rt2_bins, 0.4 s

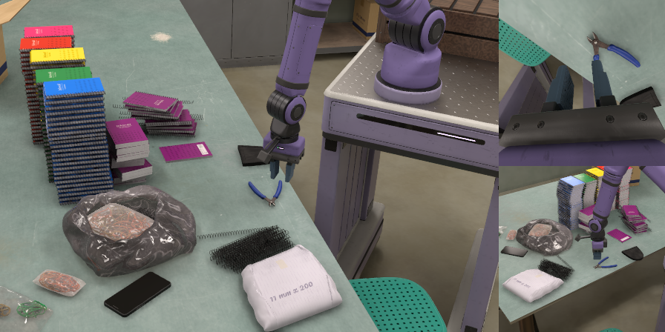R 690 -272 101, -1 0 -100, 5 -100 0, 28. Camera 2280 282 1074, -81 -33 -49, -40 92 4

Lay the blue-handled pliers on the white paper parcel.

0 102 115 97 128 128 143 180
